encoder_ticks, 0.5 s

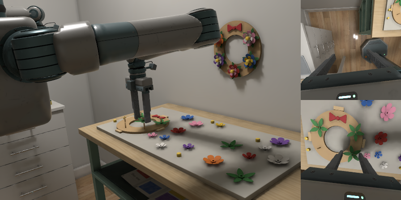R joints 94 22 -102 114 -91 78 -81, 505 -40 71, 0 0 -100, -12 -99 0, 65. L joints 17 113 -5 129 115 -86 34, 353 475 274, 0 0 -100, 0 -100 0, 128. Torso joints 679. Base. Camera -174 -881 401, 64 73 -23, 74 -67 -9
3121,2302,883,3348,1013,2941,1122,65,2244,3332,1992,3515,3360,1065,2431,128,679,0,0,2048

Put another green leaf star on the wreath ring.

3104,2300,873,3342,994,2932,1122,63,2244,3332,1993,3514,3360,1065,2431,128,679,0,0,2048
